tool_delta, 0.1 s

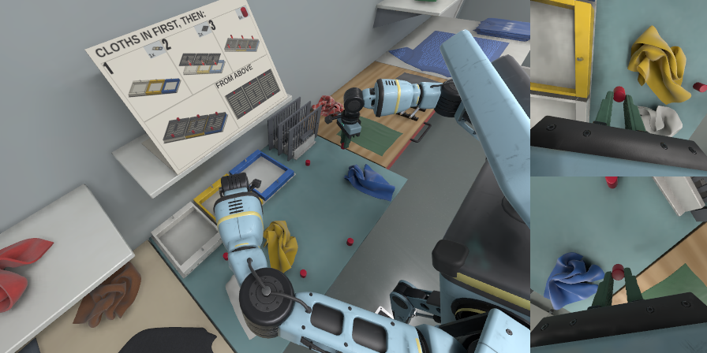R 282 718 773, 1 100 -1, -24 2 97, 20. L -124 712 395, 1 100 -1, 69 -1 -73, 20. Base. Camera 821, -7 76 65, 100 9 0

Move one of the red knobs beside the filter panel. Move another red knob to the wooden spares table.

R495538503498500485492 L479490503500500497492 B500500500
